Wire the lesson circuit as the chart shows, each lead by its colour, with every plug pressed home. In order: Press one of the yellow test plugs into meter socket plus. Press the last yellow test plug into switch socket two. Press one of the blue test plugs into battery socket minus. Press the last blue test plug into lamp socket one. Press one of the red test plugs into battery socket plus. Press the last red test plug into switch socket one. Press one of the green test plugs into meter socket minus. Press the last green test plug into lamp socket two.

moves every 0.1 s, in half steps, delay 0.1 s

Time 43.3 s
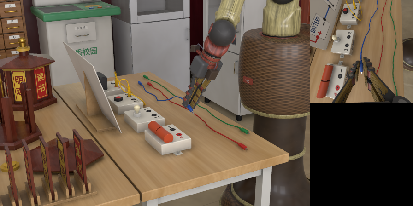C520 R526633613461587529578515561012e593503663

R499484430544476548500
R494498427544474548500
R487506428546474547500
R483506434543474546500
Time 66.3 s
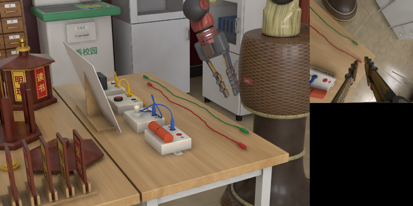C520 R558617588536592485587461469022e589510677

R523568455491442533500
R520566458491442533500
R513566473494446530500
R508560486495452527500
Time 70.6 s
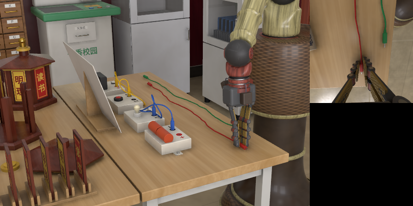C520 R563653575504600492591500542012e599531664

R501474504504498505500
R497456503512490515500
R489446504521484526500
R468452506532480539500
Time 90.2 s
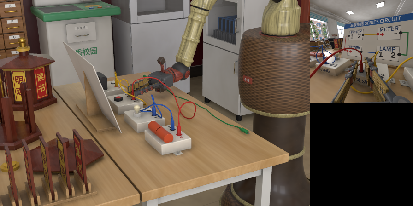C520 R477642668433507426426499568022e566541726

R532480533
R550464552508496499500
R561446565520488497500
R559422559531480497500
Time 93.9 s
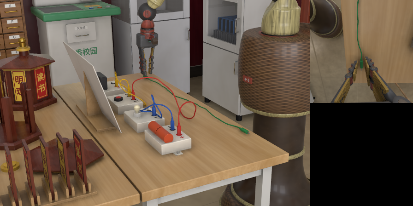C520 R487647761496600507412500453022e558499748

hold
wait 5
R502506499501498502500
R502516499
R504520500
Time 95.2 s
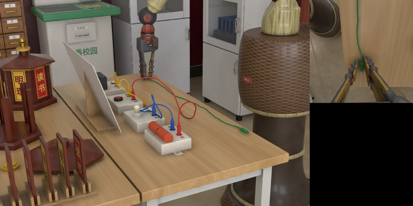C520 R487653761496600508412500453022e556503748

hold
R502502499
R502502499500500500479
hold
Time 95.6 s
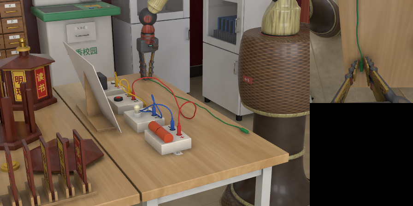C520 R486653761495600507412500452021e556503748

hold
hold
hold
R507500502502500499500
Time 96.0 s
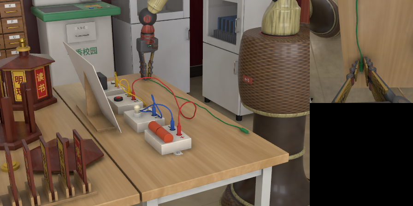C520 R486653761495600507412499452013e556503748

hold
hold
hold
hold
R504486499499502498500
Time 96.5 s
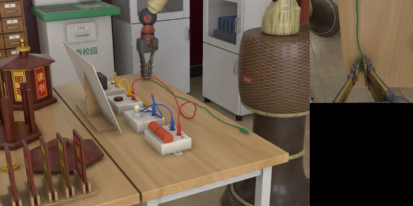C520 R486653761495600507412499452012e556503748

R503470497493502498500
R494452489478508498500
R487446483464514495500
R470454471449520496500
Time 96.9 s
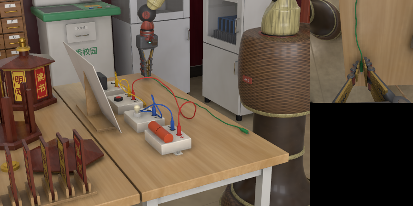C520 R486648760497600501411497455012e557500750

R454466458440522495500
R445474450436524494500
R443474447436524494500
R446472448436524494500
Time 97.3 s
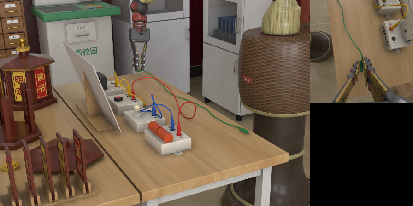C520 R477641752498593462404487473012e553505759

R447470452437524496500
R447470452435526497500
R447472452434526495500
R449474451436526494500
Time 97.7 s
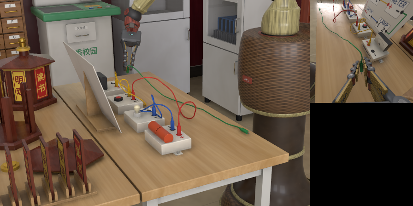C520 R465635741492566426401485497012e545519768

R451478450437526496500
R463488448441524497500
R474498450447520497500
R486504458460516496500
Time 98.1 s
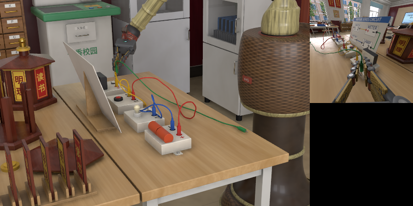C520 R454632731479529407402493520012e540537771

R494506468475512497500
R496504478487506501500
R498502484
hold
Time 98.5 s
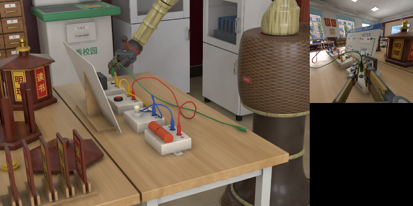C520 R451633724471510405404500529012e538548769

R503498497
hold
hold
hold
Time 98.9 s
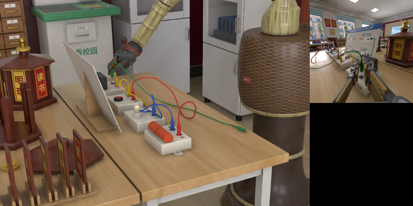C520 R451634723471509405404499529012e537548768

hold
hold
R505502496
R507510495499500498500
R505512496
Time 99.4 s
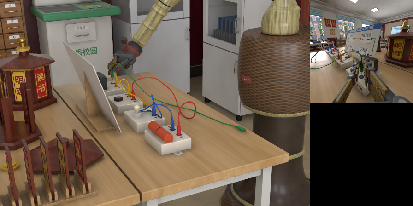C520 R451634722471510405404499529012e537549768

R502508499
R502506499
R504506499
R504506499
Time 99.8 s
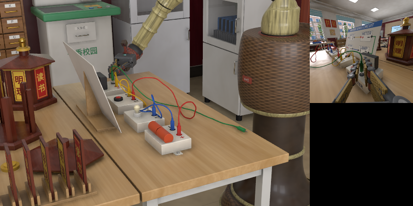C520 R451637722471509405404501529012e537551768

R504506499
R504504500500500500500
hold
hold
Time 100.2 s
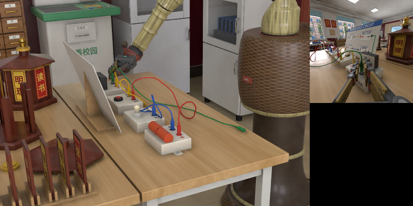C520 R451639722471508405404500529012e537553768

R504504499
R504508499
R504512499
R504514499
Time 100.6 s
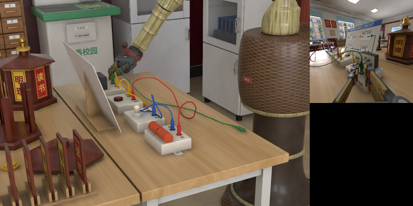C520 R451639722471508405404500529012e537554768

R504516499
R504520499
R506524498
R506528498
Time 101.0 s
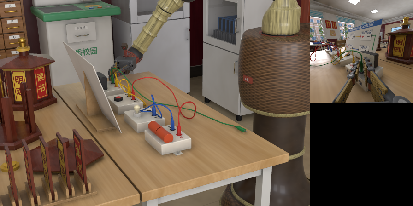C520 R451640722472507404404500529012e536556768

R506524498506502498500e505516496
R504516499
hold
R504516499506500498500
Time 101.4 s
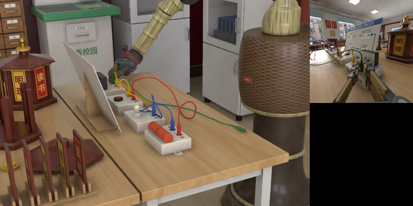C520 R451642722471507404404499529012e537559768

hold
R504514499506500498510
R504508499504502499500
R504498499500502500500
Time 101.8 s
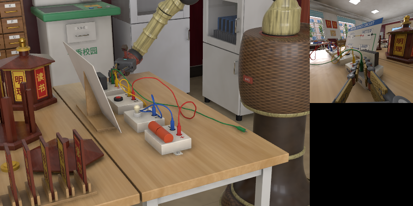C520 R451642722472507404404499528012e537559768

R504496499
hold
hold
R504492500
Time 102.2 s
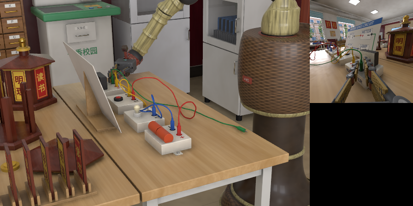C520 R451642722471506404404500529016e537558768

hold
hold
R508490514
R514482536
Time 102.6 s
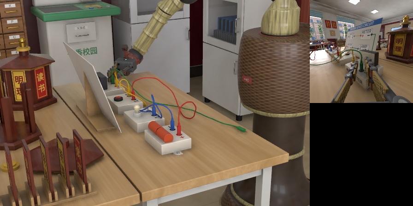C520 R451642722471507405404500529022e537557768

R527466560508494503500
R544448575518486508500
R558422563529474515500
R572404537536462523500
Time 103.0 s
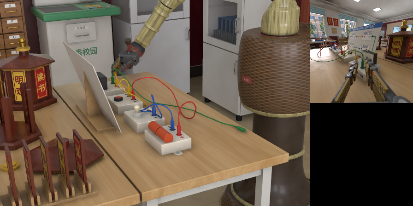C520 R456636734475512404403495525022e540549775

R580394519539454528500
R582394512537450531500
R584412489532446535500
R586438456527442537500
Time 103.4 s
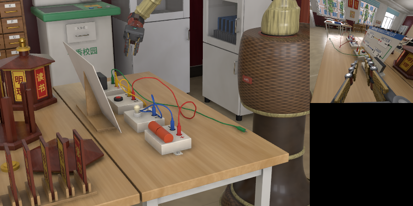C520 R472615740498535407404474492022e548522774

R586468422522442535500
R580488401518440536500
R579500393512440536500
R578502391507440536500
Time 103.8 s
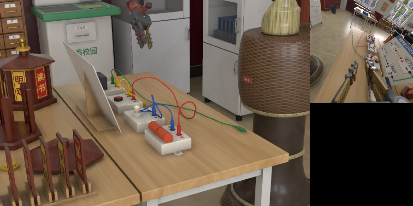C520 R490608726522554419426455450022e554505760

R579502393507440536500
R579500393506440538500
R578500391505440536500
R576502392505440536500
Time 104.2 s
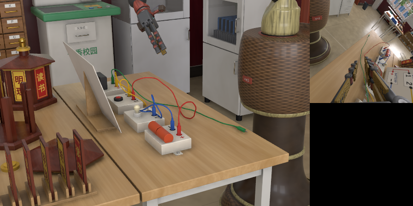C520 R506609703538567436469444424022e561495743

R575502392505442536500
R577502394505442536500
R575500394505442536500
R575500394505442536500
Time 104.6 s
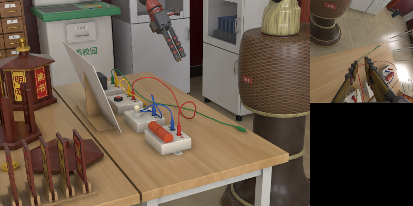C520 R522610680541580457520446418022e573487726

R573500395505444536500
R573502395505444535500
R573500395504442533500
R572500396501440530500
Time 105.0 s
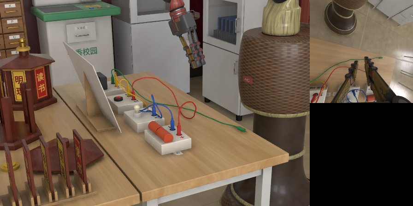C520 R538611656532592478566462435022e587481712

R572500398497438525500
R572502398495436521500
R567516400494436519500
R562536404494436517500
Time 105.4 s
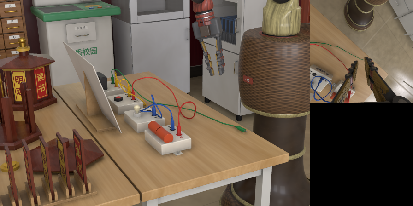C520 R553612633520598490594479474022e598481700

R551562414491436516500
R540582425491436516500
R527590443492440514500
R519586459492444514500
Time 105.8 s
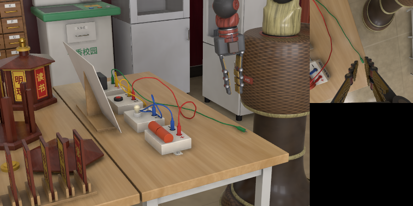C520 R565625613510599494597491523022e601489686

R512576481493458509500
R506562498496474506500
R498544505497488503500
R498528505
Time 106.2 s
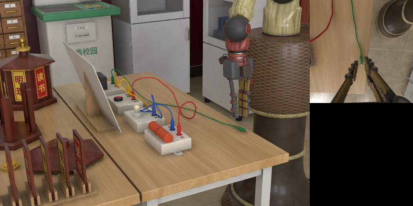C520 R568642607505600494585499553022e601499677

R500514504
R499502503498500501500
hold
hold
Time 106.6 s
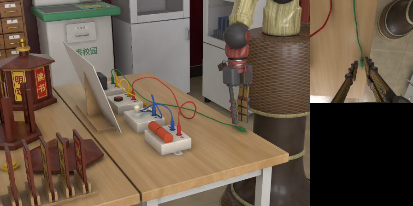C520 R568647607505600493584500555022e600502676

hold
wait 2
R500496504
hold
R500496504
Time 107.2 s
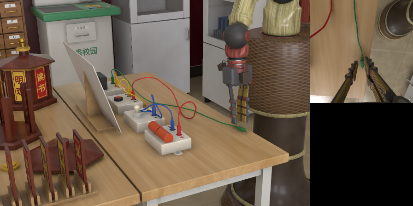C520 R567647607505600493584500555022e600502676

Re505532513
hold
R501496502
R501506504
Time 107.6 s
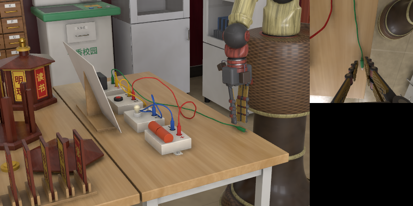C520 R567647608505600493584500555022e600502677

R504518505500498500500
R504522505
R503518501
R501514502
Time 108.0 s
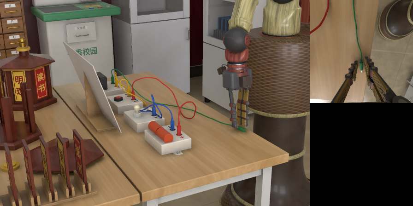C520 R568651608505600493583500555022e599504676

R501510502
R501506502
hold
hold
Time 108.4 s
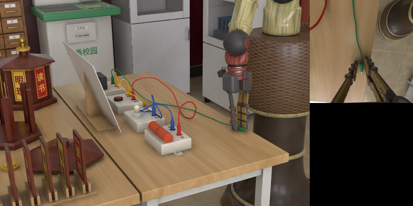C520 R568653608505600493583500555022e599506675

R501502502499500498478
Re507524512
R501502502498500501500
hold
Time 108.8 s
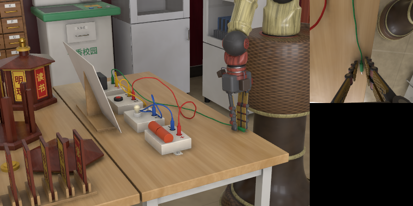C520 R568653608506600494583499555022e599507675

hold
hold
hold
hold
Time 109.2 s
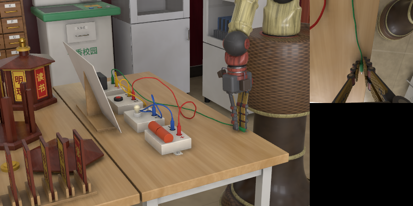C520 R568653608505600494583499555012e599508675

hold
hold
R499476503500496506500
R497452508505492513500
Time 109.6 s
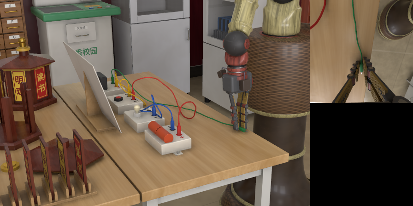C520 R568653608505600494583499555012e599508675

R487430533513486527500
R475424563519478540500
R462422585525474548500
R450430598530472555500
